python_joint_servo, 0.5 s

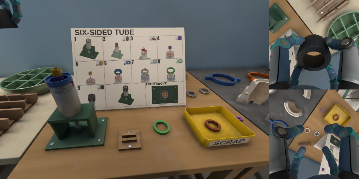R joints 100 107 -88 112 -70 93 134, 344 -478 324, -1 1 -100, 33 94 0, 57, tips 0 -35 123, 35 0 123, 0 35 123, -35 0 123. L joints 92 39 -68 55 -88 100 123, 592 221 293, 0 0 -100, 3 100 0, 51, tips 0 32 122, 32 0 122, 0 -33 122, -32 0 122. Torso joints 476. Base. Head -16 32. Camera 161 -25 291, 81 -23 -53, -28 -96 0
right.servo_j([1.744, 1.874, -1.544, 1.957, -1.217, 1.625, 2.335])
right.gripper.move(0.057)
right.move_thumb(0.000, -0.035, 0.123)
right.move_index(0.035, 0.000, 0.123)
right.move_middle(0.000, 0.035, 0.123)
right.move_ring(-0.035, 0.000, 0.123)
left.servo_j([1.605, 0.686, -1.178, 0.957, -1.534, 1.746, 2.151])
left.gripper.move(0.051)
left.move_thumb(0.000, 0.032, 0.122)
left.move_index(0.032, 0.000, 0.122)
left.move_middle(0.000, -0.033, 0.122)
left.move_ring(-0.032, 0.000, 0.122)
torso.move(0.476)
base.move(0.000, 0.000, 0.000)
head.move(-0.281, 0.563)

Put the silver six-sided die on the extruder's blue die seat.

right.servo_j([1.744, 1.871, -1.544, 1.956, -1.217, 1.625, 2.338])
right.move_index(0.034, 0.000, 0.123)
left.servo_j([1.604, 0.691, -1.178, 0.962, -1.533, 1.746, 2.154])
left.gripper.move(0.036)
left.move_thumb(0.000, -0.003, 0.105)
left.move_index(-0.015, -0.001, 0.089)
left.move_middle(0.002, 0.014, 0.088)
left.move_ring(0.013, -0.001, 0.092)
base.move(0.010, -0.009, 0.233)
